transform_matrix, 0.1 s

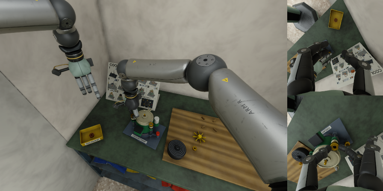R 573 54 1030, -1 0 -100, 85 52 -1, 17, tips 0 -19 145, 23 90 139, 0 16 146, -23 95 136. L 588 251 1225, 0 0 -100, 87 49 0, 35, tips 0 27 145, 23 -26 146, 0 -26 146, -23 -103 129. Base. Head -1 45. Camera 137 0 1619, 70 -1 -71, -2 -100 0
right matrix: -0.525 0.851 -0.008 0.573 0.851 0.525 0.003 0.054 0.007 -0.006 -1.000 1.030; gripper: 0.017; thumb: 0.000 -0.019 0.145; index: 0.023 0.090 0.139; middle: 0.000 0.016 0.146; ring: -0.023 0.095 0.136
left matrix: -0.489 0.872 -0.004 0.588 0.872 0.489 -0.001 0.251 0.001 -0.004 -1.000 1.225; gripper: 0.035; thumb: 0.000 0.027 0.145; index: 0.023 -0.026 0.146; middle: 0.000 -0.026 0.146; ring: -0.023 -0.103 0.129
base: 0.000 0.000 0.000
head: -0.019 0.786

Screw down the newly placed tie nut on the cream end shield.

right matrix: -0.109 0.994 -0.007 0.574 0.994 0.109 0.005 0.053 0.006 -0.007 -1.000 1.028; gripper: 0.002; thumb: 0.000 -0.014 0.143; index: 0.023 0.095 0.135; middle: 0.000 0.008 0.143; ring: -0.023 0.094 0.136
left matrix: -0.489 0.872 -0.004 0.588 0.872 0.489 -0.001 0.251 0.001 -0.004 -1.000 1.224
